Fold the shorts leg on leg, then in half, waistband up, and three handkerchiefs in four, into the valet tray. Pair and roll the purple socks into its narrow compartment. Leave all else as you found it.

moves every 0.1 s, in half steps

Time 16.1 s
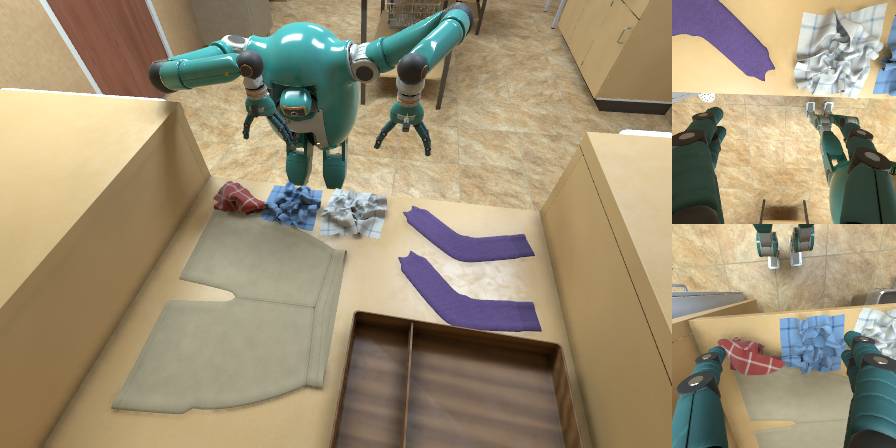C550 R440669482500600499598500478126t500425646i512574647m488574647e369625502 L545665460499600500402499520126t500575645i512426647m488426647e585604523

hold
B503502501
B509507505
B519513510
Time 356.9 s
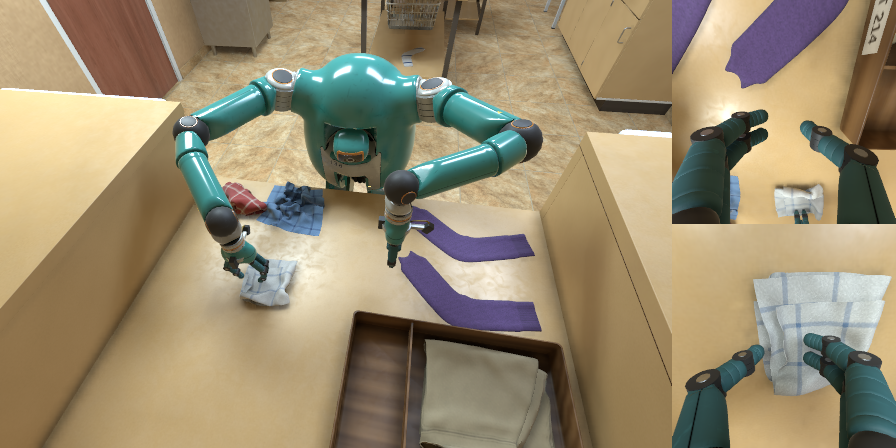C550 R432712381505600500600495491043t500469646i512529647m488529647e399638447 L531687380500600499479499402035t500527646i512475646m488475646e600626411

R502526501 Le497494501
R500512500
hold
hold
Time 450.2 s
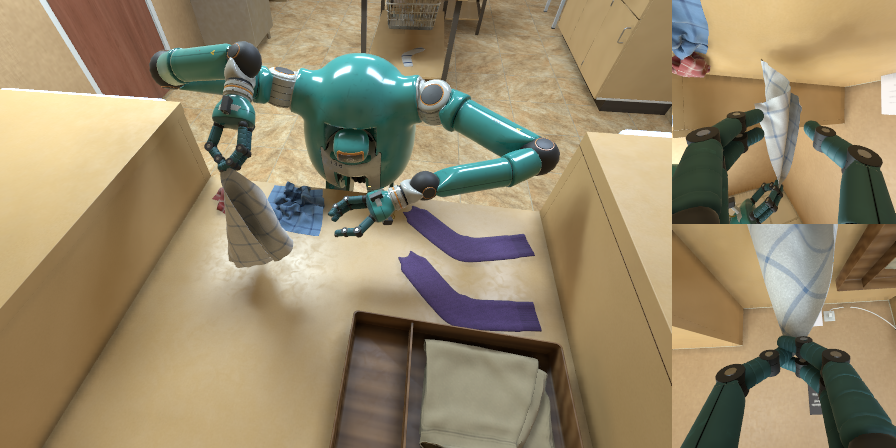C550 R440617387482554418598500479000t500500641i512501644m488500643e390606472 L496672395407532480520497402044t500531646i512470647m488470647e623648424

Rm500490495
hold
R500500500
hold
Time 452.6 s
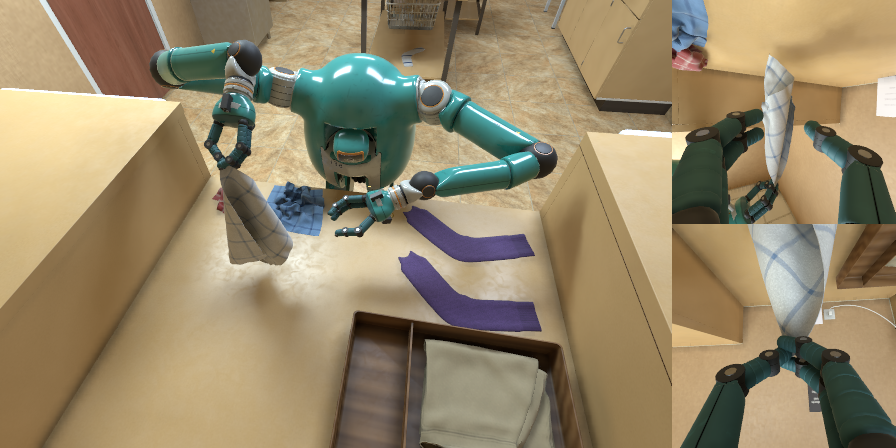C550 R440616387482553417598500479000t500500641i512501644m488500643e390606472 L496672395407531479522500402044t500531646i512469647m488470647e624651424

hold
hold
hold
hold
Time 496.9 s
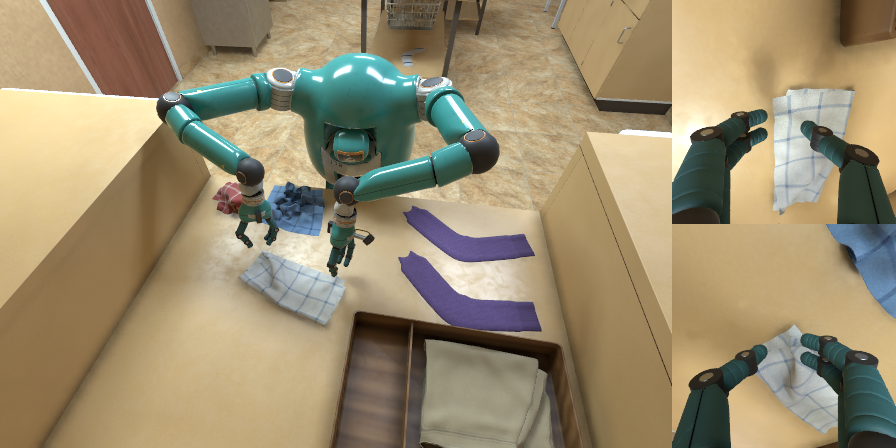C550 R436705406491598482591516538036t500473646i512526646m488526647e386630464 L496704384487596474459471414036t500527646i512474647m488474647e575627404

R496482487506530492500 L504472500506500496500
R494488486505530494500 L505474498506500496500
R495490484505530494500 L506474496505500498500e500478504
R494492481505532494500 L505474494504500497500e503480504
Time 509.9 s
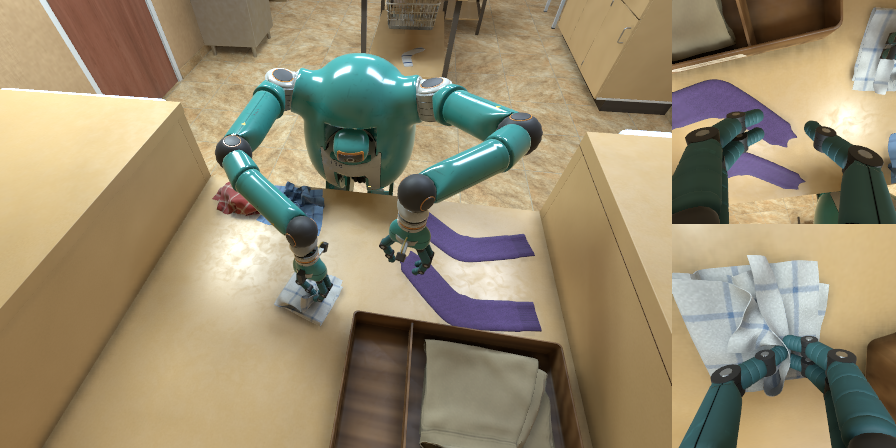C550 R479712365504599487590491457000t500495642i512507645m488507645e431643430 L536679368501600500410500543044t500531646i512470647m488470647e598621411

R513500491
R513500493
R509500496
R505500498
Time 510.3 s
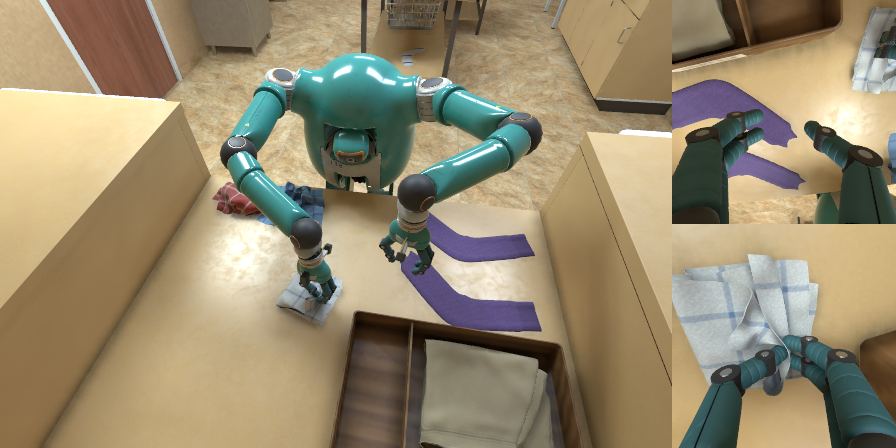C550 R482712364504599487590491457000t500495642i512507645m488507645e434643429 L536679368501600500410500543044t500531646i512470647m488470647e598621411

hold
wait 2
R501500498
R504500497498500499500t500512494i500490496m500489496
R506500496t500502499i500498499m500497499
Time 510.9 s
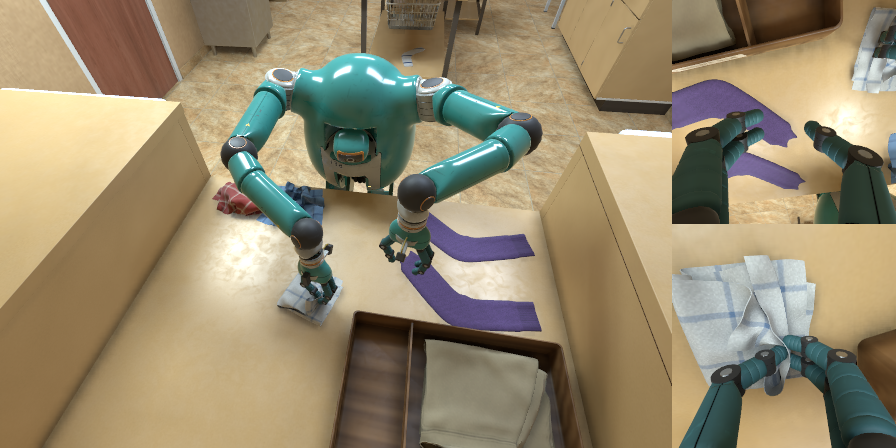C550 R482712363504599486590490457000t500495642i512507645m488507645e434643429 L536679368501600500410500543044t500531646i512470647m488470647e598621411

R505500498t500491502i500506501m500506501
R505500498497500501500t500487503i500510502m500510502
R504500496m500509502
R504502496t500490502i500509501m500509501
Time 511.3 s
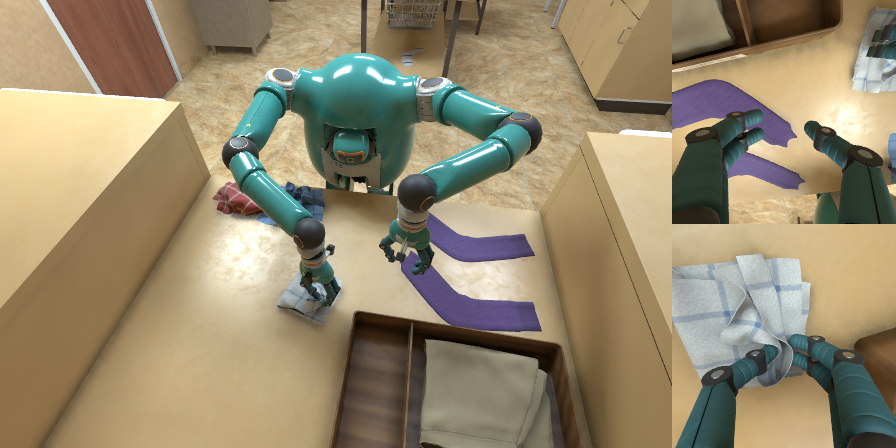C550 R483712363504599485590490457013t500484645i512514646m488514646e435643429 L536679368501600500410500543044t500531646i512470647m488470647e598621411

R505502498t500495500i500505500m500505500
R505500498498500499500t500494500i500506500m500506500
R505500498t500497500
R504500497t500495500i500506500m500506500
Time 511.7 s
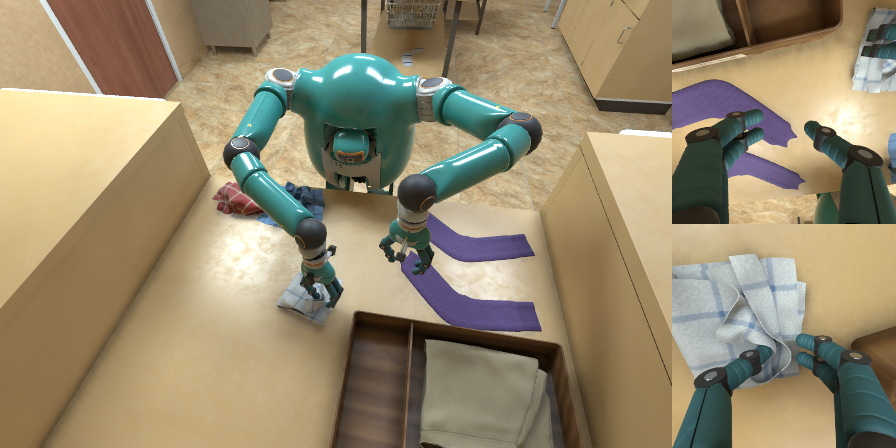C550 R485712362504599484590489457027t500477645i512522647m488522647e436643429 L536679368501600500410500543044t500531646i512470647m488470647e598621411

R506500496i500504500m500504500
R506500496498500499500t500494500i500505500m500506500
R506500496i500504500m500504500
R507502495498500499500
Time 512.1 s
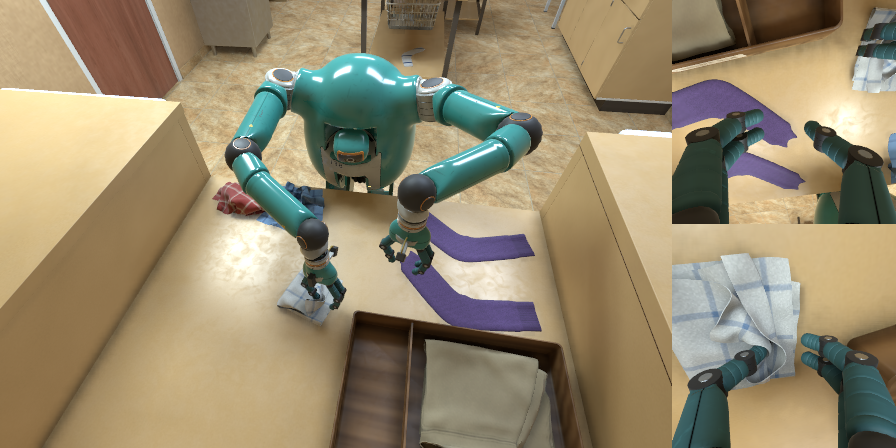C550 R486713361504599484590489457039t500471645i512527647m488527647e437644428 L536679368501600500410500543044t500531646i512470647m488470647e598621411

R515504492496500500500
R519504489494500499500
R521502490494500499500
R520500488494500499500
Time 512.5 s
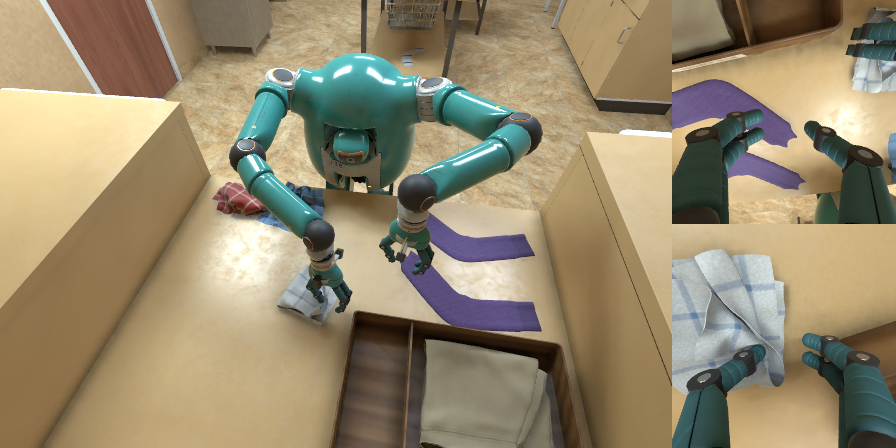C550 R490713359505598480590487458040t500471645i512528647m488528647e439644428 L536679368501600500410500543044t500531646i512470647m488470647e598621411

R522500487494500499500
R525498486494500499500
R525496486492500498500
R519494489
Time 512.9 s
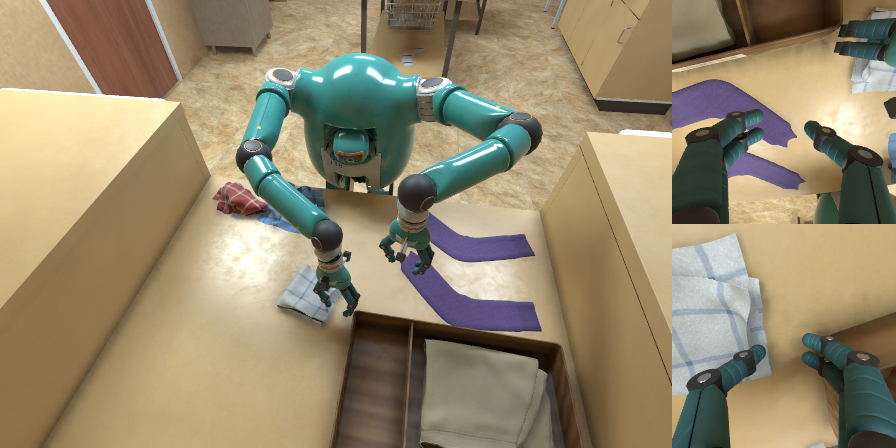C550 R495713356506597475590484459039t500471645i512528647m488527647e444645427 L536679368501600500410500543044t500531646i512470647m488470647e598621411

R512494495496500498500
R509488496
R506482496m500503500
R505476498m500504500
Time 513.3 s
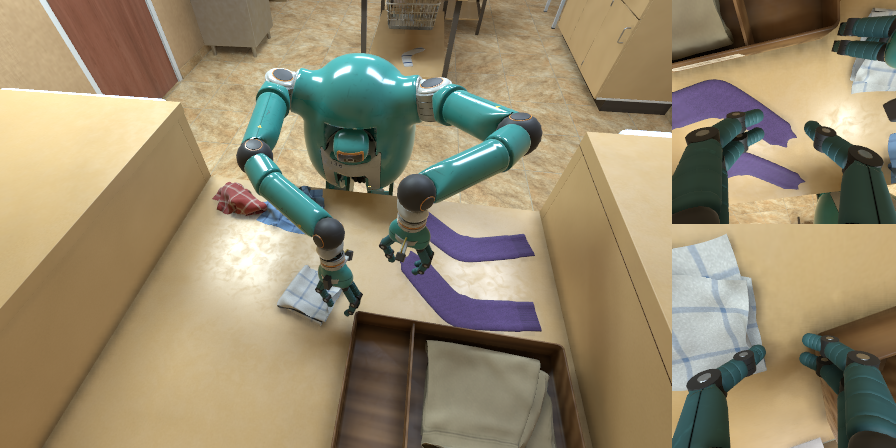C550 R496710355506596474589483459038t500471645i512528647m488525646e445644427 L536679368501600500410500543044t500531646i512470647m488470647e598621411

R504472497m500505500e502478501
R503468499
R503472499m500506501
R500484500m500502501
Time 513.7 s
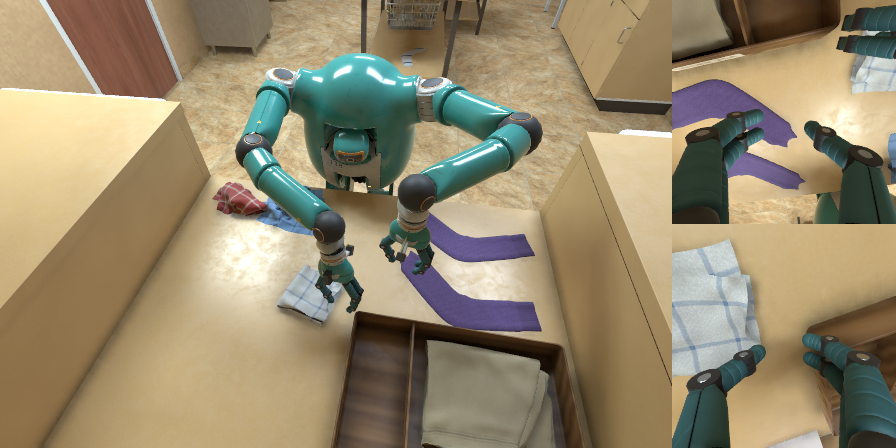C550 R497704355507596474589483459041t500471645i512528647m488530647e445640427 L536679368501600500410500543044t500531646i512470647m488470647e598621411

R500494500m500499500
hold
hold
R483480516504492502500
R464460531508484506500
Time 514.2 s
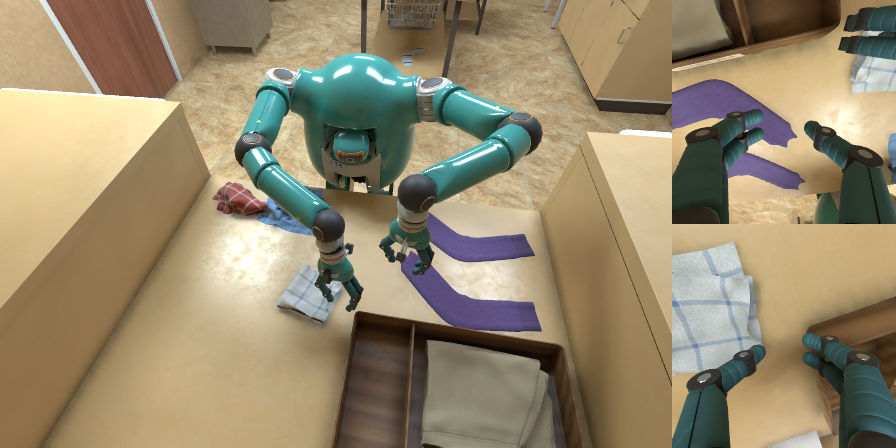C550 R496703356507597475590484461040t500471645i512528647m488528647e443639427 L536680368501600500410500543044t500531646i512470647m488470647e598622411

R453454539512480508500
R454462542514480507500
R452468541510476507500
R451474543506472505500e444476518
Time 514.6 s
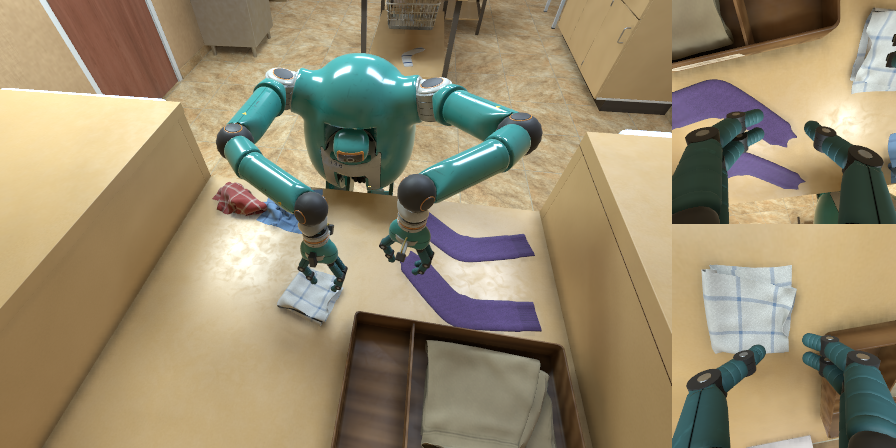C550 R485694365505598483596491474040t500471645i512528647m488528647e432633430 L536679368500600500410500543044t500531646i512470647m488470647e598621411

R450480546504470504500
R448482545504470504500
R447486547504470504500
R447484547504468504500
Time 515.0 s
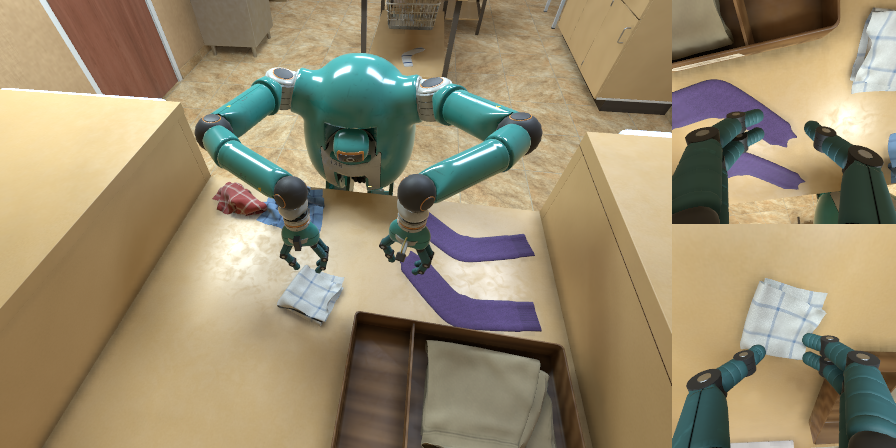C550 R474690375504599487600495496040t500471645i512528647m488528647e419630435 L536680368501600500410500543044t500531646i512470647m488470647e598621411

R447484547506466505500
R447486547506466505500
R449490548504468504500e451486535
R451490549504468504500 L496500500
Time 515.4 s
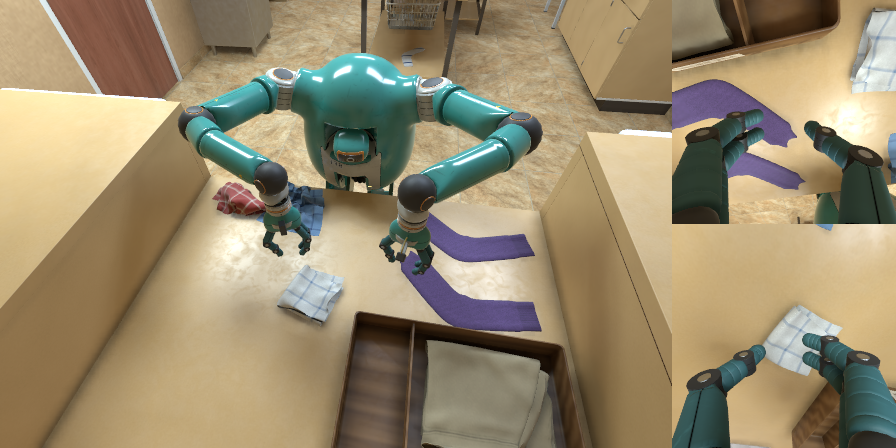C550 R463687385504599491598498521040t500471645i512528647m488528647e407628443 L536679368500600500410500543044t500531646i512470647m488470647e598621411

R453492548504466504500 L479502501
R454496546506466505500 L460506500
R457498545504466504500 L448508501
R461498545503464504500t500501500i500499500 L444508501
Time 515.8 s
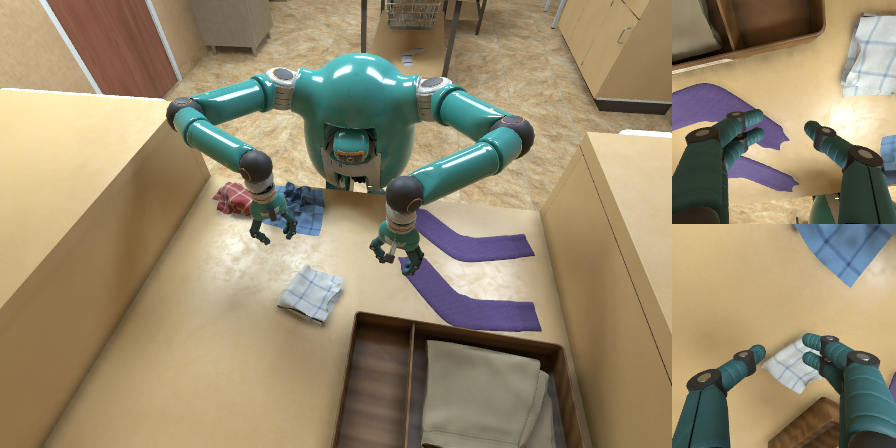C550 R453686396502600494589501545040t500471645i512528647m488528647e398626450 L529681369501600501410500543044t500531646i512470647m488470647e592622409

R464500545504464502500m500499500 L444512501
R467500544504466502500 L444516501
R468500542502466501500 L442520500e450504488
R468500540502466501500e471492539 L442520500
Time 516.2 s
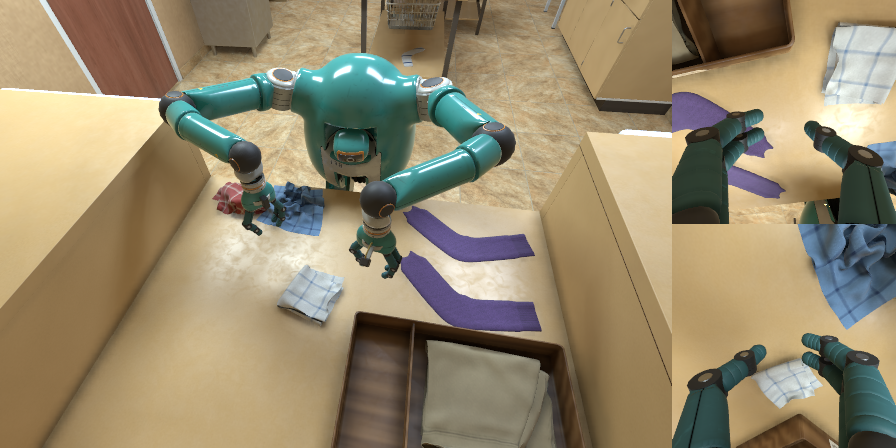C550 R446686405502600496574501567039t500472645i512527647m488528647e391627459 L517684369501600501410500543044t500531646i512470647m488470647e581624406

R471500539502468501500m500499500 L442522500
R474498538502468501500 L445522499t500501500m500499500
R474502538504468502500 L447530498
R475500537502468501500t500501500 L448530496i500499500
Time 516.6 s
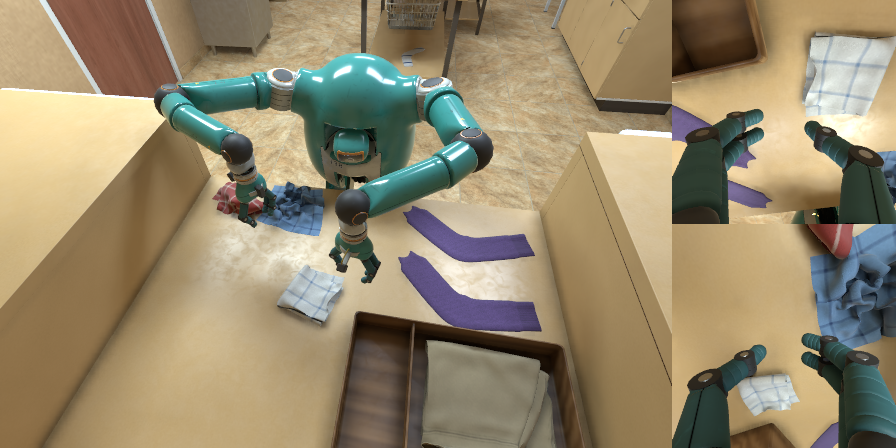C550 R440686414502600498556501583038t500472645i512527647m488527646e385625467 L505689368501600501410500543045t500532646i512470647m488470647e570626404

R477500536502470501500i500499500 L450532497
R481500533502470501500 L454536497t500501500m500499500
R484500532502472501500 L457538496
R485500530502472501500 L460540495i500499500
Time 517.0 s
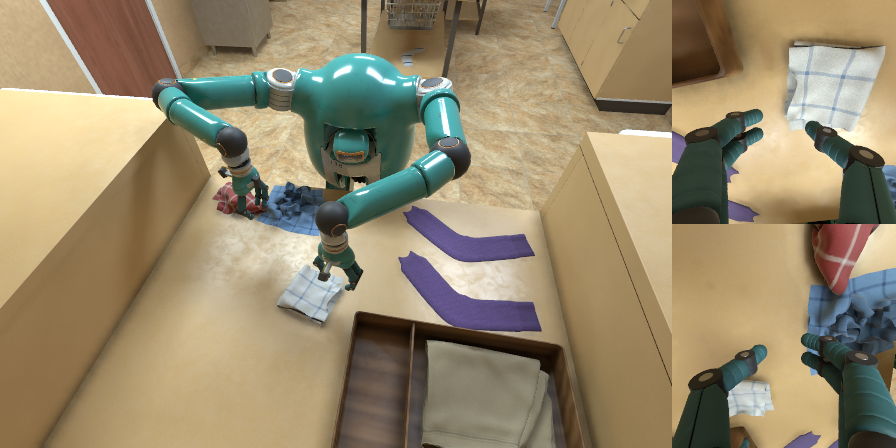C550 R435686421501600499536500593037t500472645i512527647m488527646e382625474 L495696368501600501410500543046t500533646i512469647m488469647e560631404

R487500529502474501500m500499500 L463538497
R490500524502476501500 L468536497
R493500514 L481520497
R497500505500496500500 L494508499
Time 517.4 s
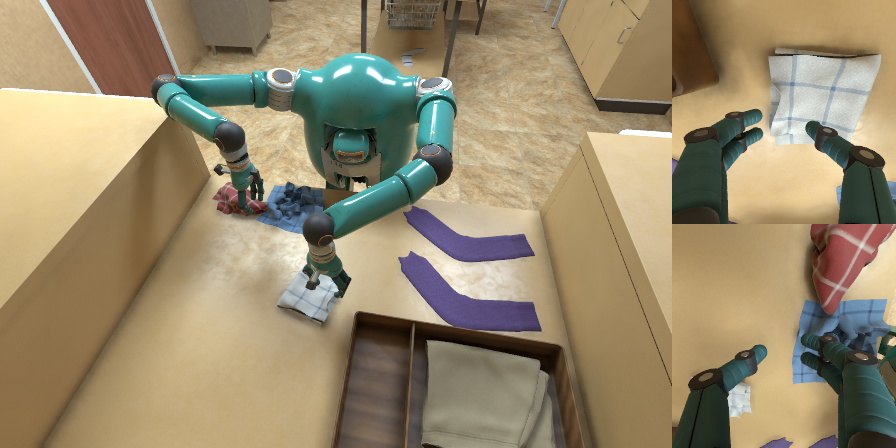C550 R433686426501600500521500598037t500473645i512526647m488526646e380625478 L488703367501600501410500543047t500533646i512468647m488469647e552636404

hold
L502500501500498500500
hold
hold
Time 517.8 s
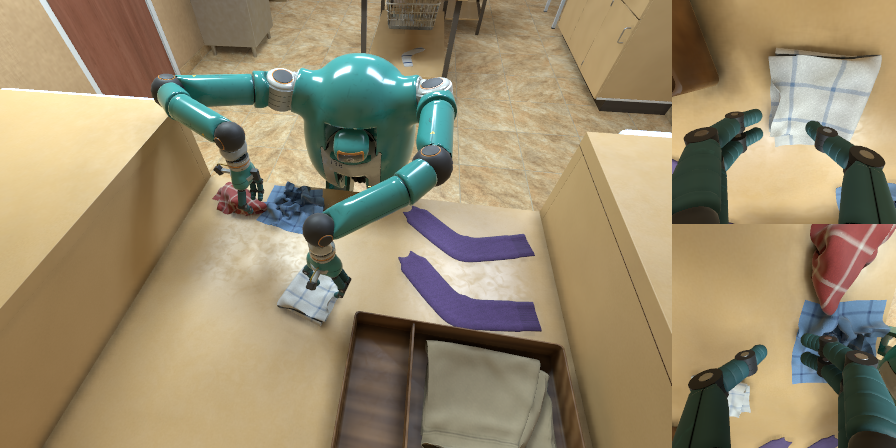C550 R433686426501600500521500598036t500473645i512526647m488526646e380625478 L488704367501600501409500542047t500533646i512468647m488469647e552636404

L498510499
L499520497
L501528498501500503500
L500530496
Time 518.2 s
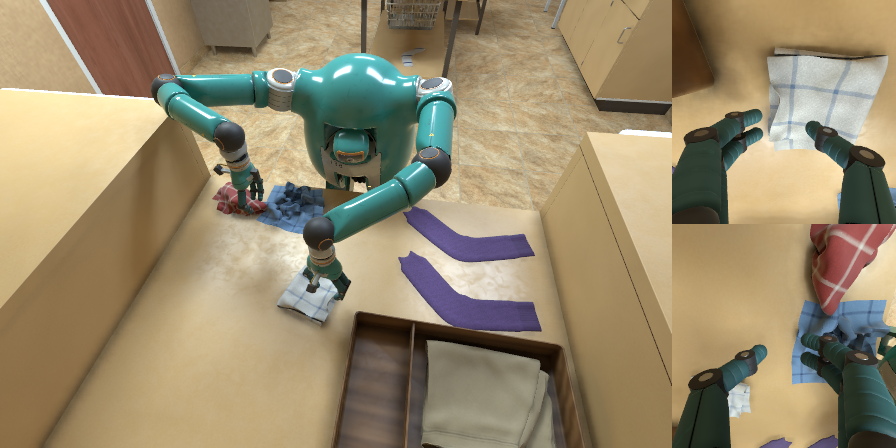C550 R433686426501600500521500598036t500473645i512526647m488526646e380625478 L488707367500600501409500542047t500533646i512468647m488469647e552638404

L499532497
L499530497
L501528498
L501524498501500503500
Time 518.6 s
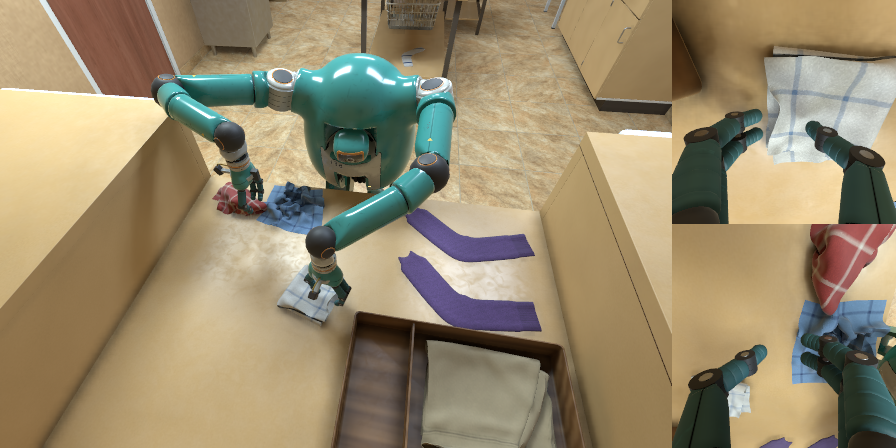C550 R433686426501600500521500598036t500473645i512526647m488526646e380625478 L488713366499600501409499542047t500533646i512468647m488469647e551642404

L500516500
hold
hold
hold
L500502500
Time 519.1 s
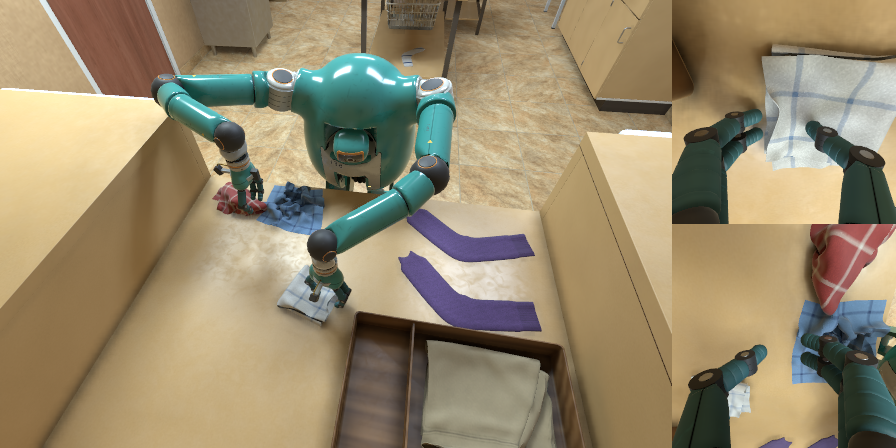C550 R433685426501600500521500598036t500473645i512526647m488526646e380625478 L488715366498600501409498542047t500533646i512468647m488469647e552643404

L501506498
L500508500
L500508500
L500508500
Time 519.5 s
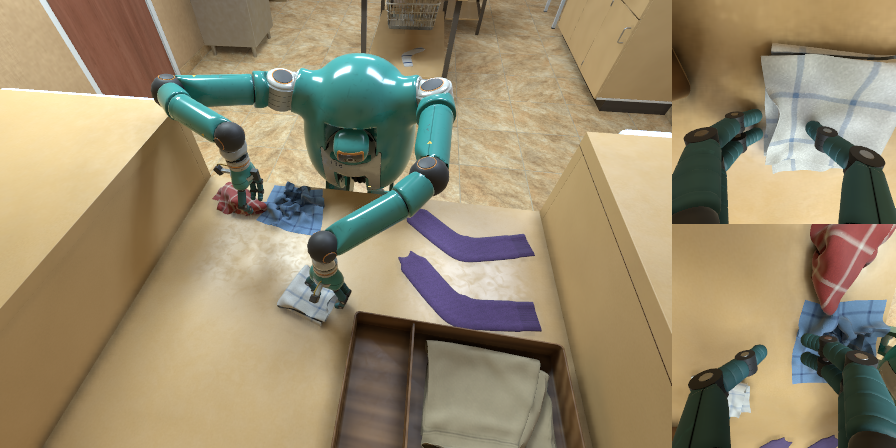C550 R433686426501600500521500598036t500473645i512526647m488526646e380625478 L488717366498600501409498542047t500533646i512468647m488469647e552644404

L500510500m500499500
L500512500
Lm500499500
Lt500501500
L500510500m500499500
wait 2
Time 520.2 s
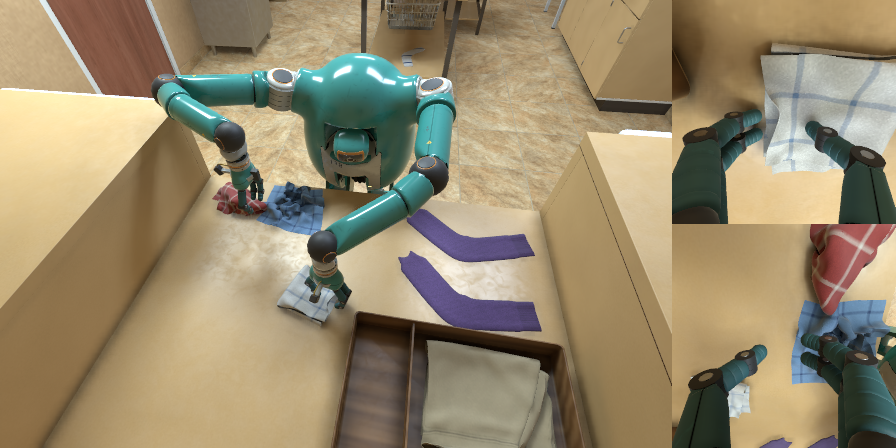C550 R433686426501600500521500598036t500473645i512526647m488526646e380625478 L488717366498600501409498542047t500532645i512468646m488468646e551644404

L500508500t500499500i500501500m500501500
L498508499500502500500t500494499i500505499m500505499
L497508501t500488497i500510498m500509498
L496508503t500480495i500516497m500515497
L497506501t500481495i500515497m500514497
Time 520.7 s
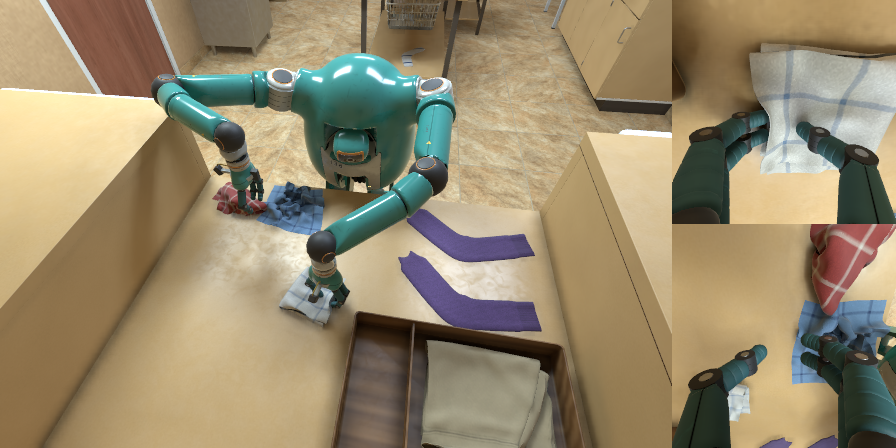C550 R433686426501600500521500598036t500473645i512526647m488526646e380625478 L487717366498600501410498543022t500518642i512479644m488479644e551644404

L497506501t500484495i500514497m500514497
L496506503t500491498m500510499
Lt500498501i500504500m500504500
L496506503t500502502i500500501m500501501
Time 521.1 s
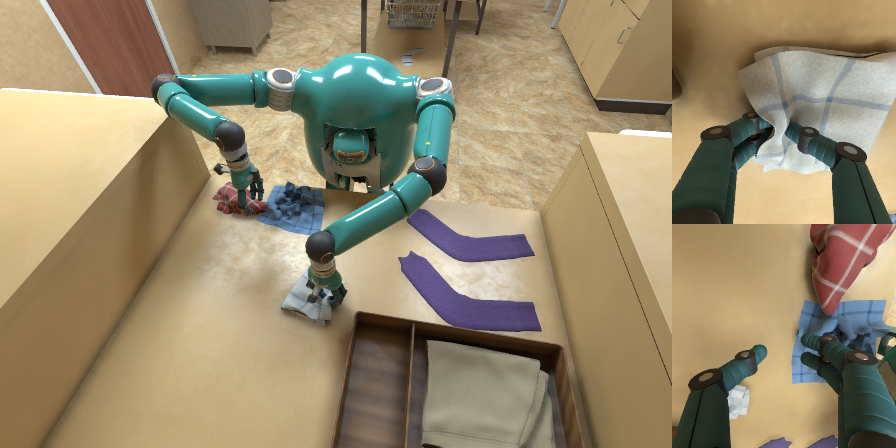C550 R433685426501600500521500598036t500473645i512526647m488526646e380625478 L487718367498600501409498542005t500509640i512487643m488487643e551645404

L496508503t500507503i500496502m500496502
L496510503501500498500t500510505i500494503m500494503
L494510504t500511505i500493503m500493503
Lt500507504i500496503m500496503
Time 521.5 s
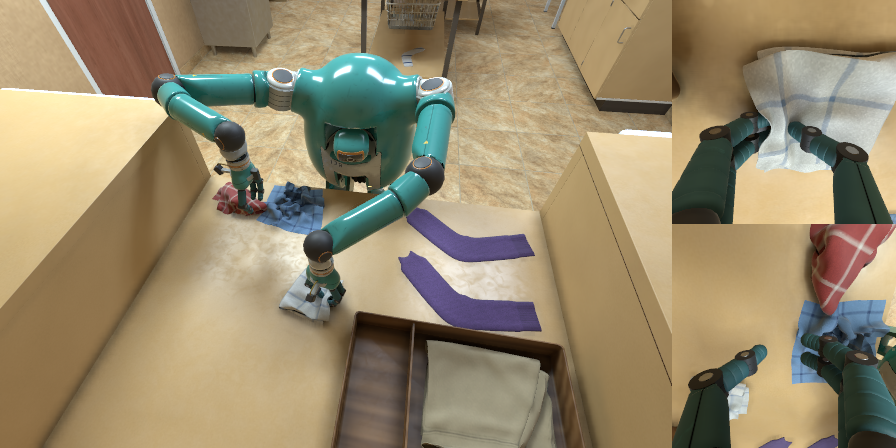C550 R433685426501600500521500598036t500473645i512526647m488526646e380625478 L486717367499600501409499542012t500513642i512484645m488484645e549645405

L496512503t500501502i500501501m500500501
L496512503t500494499i500506499m500506499
L496510503t500487495i500513496m500513496
L496510503t500484493i500515495m500515495
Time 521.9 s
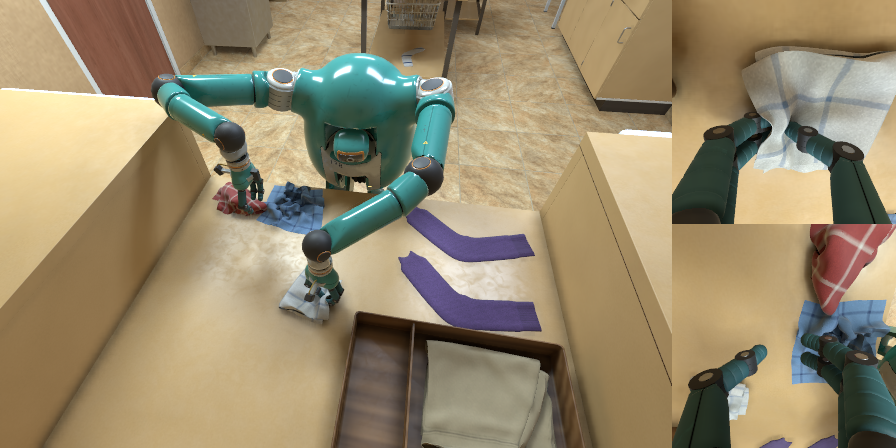C550 R433686426501600500521500598036t500473645i512526647m488526646e380625478 L485718367499600501409499542003t500508641i512488644m488489644e549645405

L496508503i500513495
Lt500487494m500512495
L496508503500500500500t500487494i500514495m500513495
L494508504
hold
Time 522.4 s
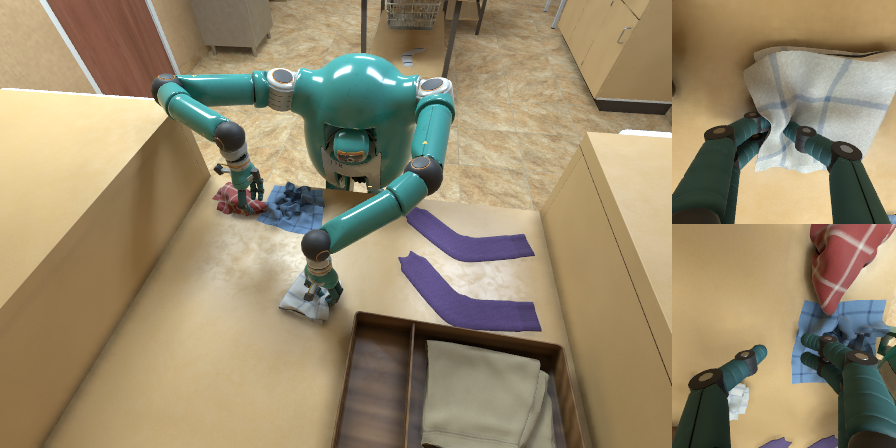C550 R433685426501600500521500598036t500473645i512526647m488526646e380625478 L485717368499600500409499542002t500507641i512488645m488489644e548644405

L494510504t500487494
L494510504
L494510504501500498500t500486493
L496510504i500515494
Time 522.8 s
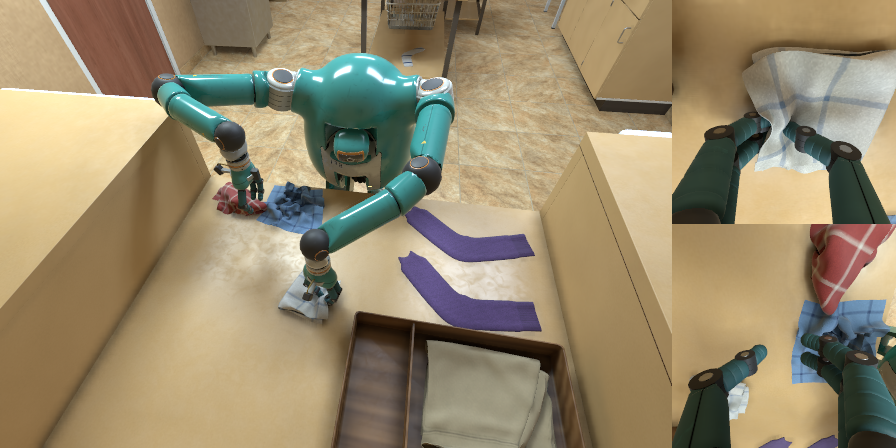C550 R433685426501600500521500598036t500473645i512526647m488526646e380625478 L484717368500600500409500542002t500507642i512487645m488489645e547645405

Lm500514494
hold
L498508504
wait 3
L494492504
L490476506
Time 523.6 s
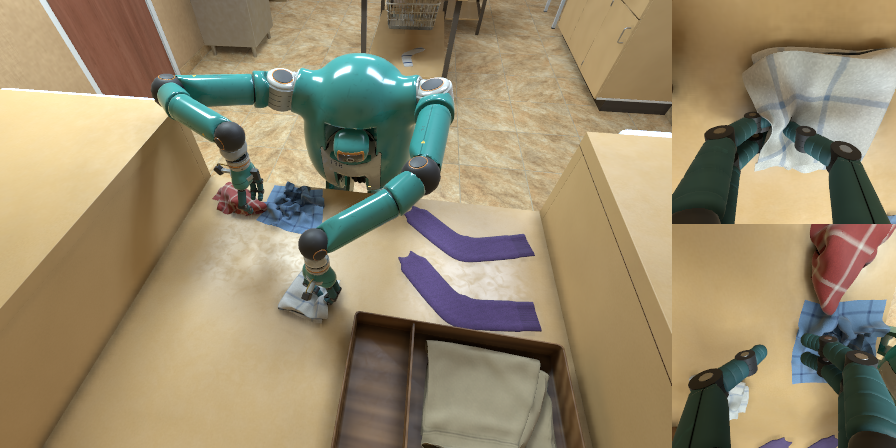C550 R433686426501600500521500598036t500473645i512526647m488526646e380625478 L483717368500600501409500542002t500507642i512488645m488489645e547644405

L488460505
L491452504499500502500i500515494
L496450504
L497450505499498502500
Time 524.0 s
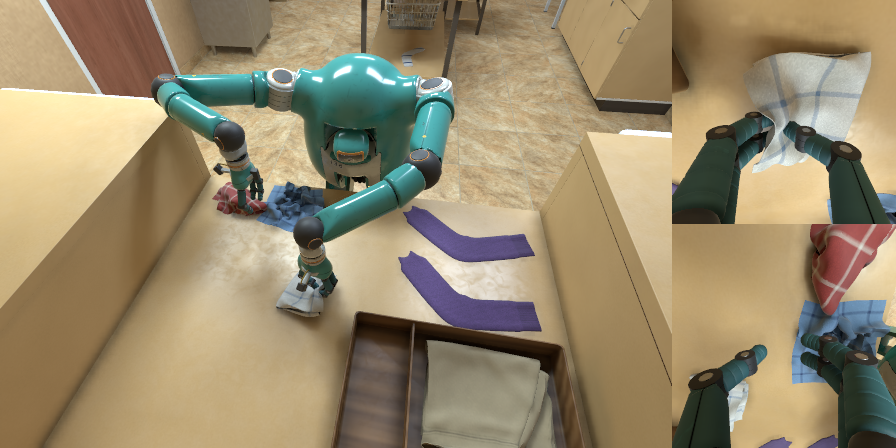C550 R433685426501600500521500598036t500473645i512526647m488526646e380625479 L482707369499600500409499542002t500508642i512488645m488489645e547639405

L499448506497494501500t500485493
L503448508496492500500
L502448510496492500500
L503448508495490502500t500485492m500515494
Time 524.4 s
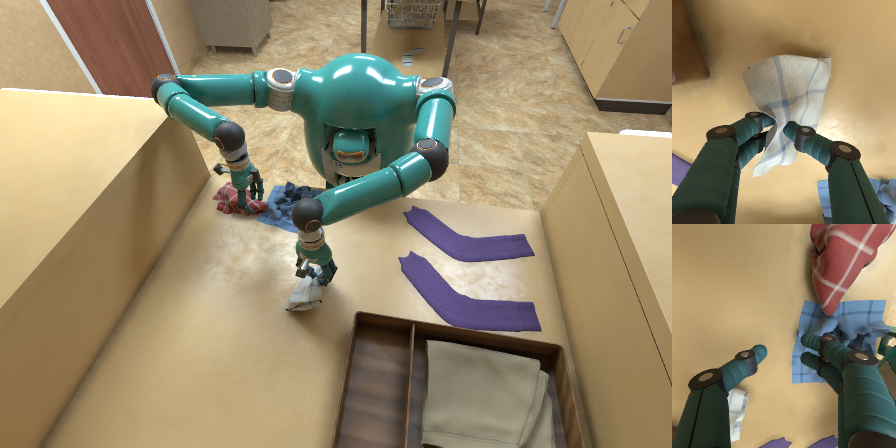C550 R433685426501600500521500598036t500473645i512526647m488526646e380625478 L482696371499600497407500538002t500507642i512488646m488489645e550632405

L503450504494486504500i500516493
L506450501491482504500
L512454499491480504500
L517456497491478504500
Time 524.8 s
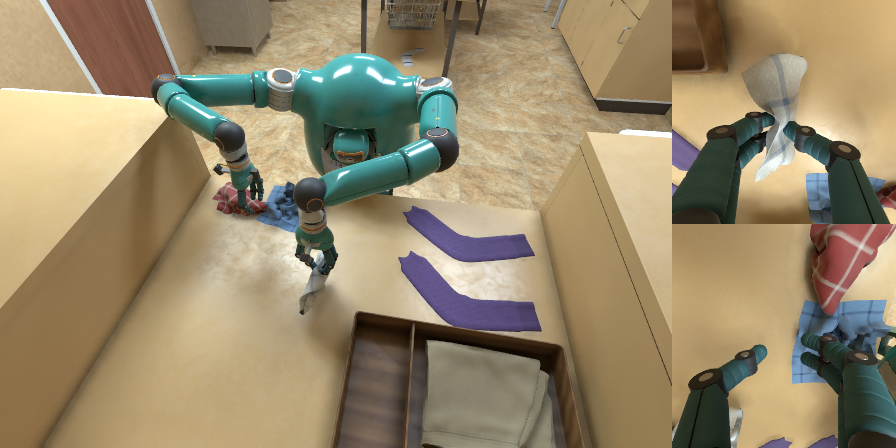C550 R433685426501600500521500598036t500473645i512526647m488526646e380625478 L483685371497599490403499526001t500507642i512489646m488489645e554625405

L520460497491478504500t500484492
L519464498491480504500
L513480497
L505494498497496501500m500516493
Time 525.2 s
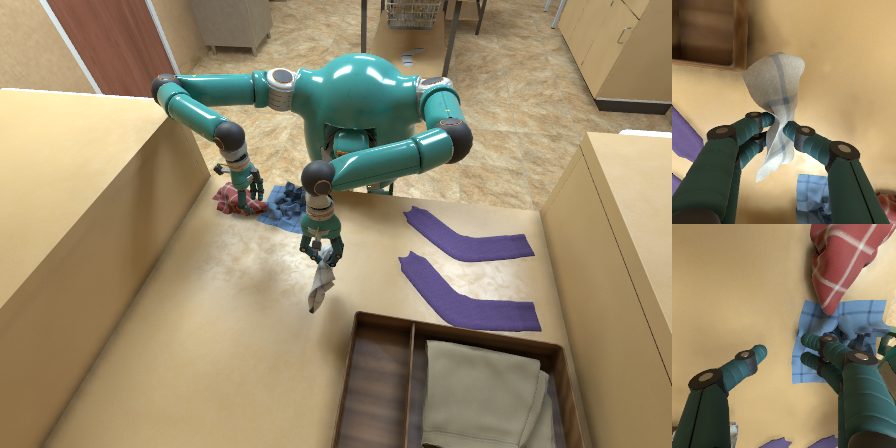C550 R433685426501600500521500598036t500473645i512526647m488526646e380625478 L487678370496599484401498513001t500507642i512488646m488489646e560620406

hold
hold
hold
hold
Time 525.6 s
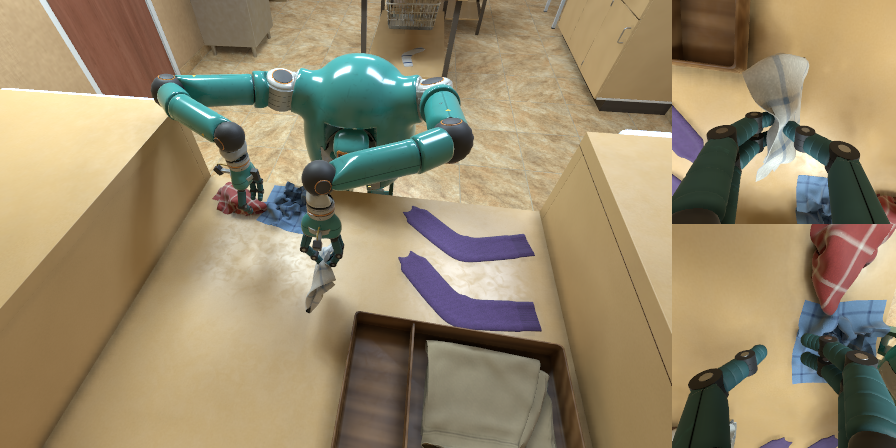C550 R433685426501600500521500598036t500473645i512526647m488526646e380625478 L487678370496598483401498513001t500507643i512488646m488489646e560620406

hold
hold
hold
hold
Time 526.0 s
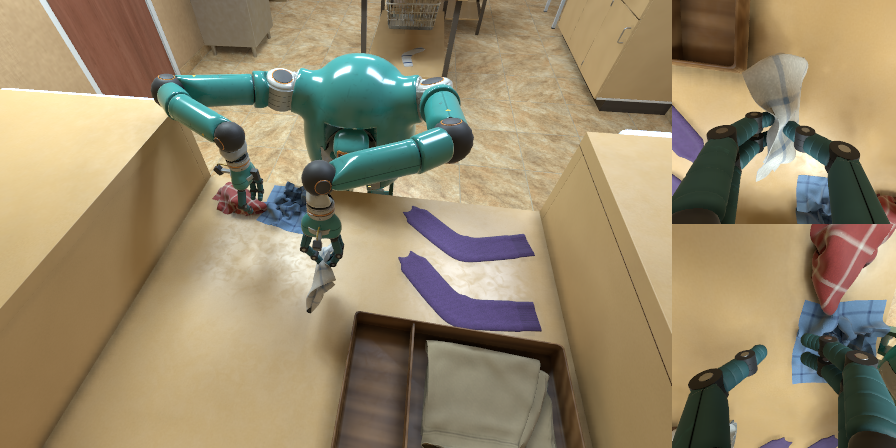C550 R433685426501600500521500598036t500473645i512526647m488526646e380625478 L487678370496599483401498513001t500507643i512488646m488489646e560620406

hold
L516486495498510499500
L532472489496520496500
L543464486493524496500
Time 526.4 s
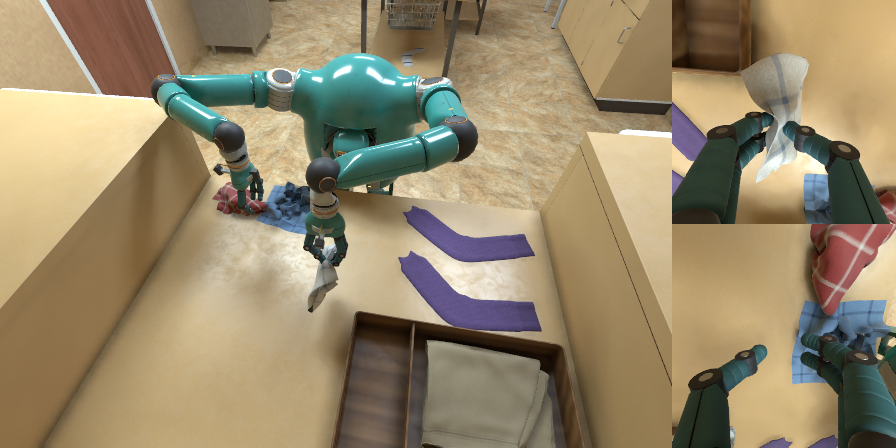C550 R433686426501600500521500598036t500473645i512526647m488526646e380625478 L490675369496598482402499520001t500507643i512488646m488489646e563618406

L546466485493524496500
L548470484494526495500
L549474482494526495500
L552480482494526495500
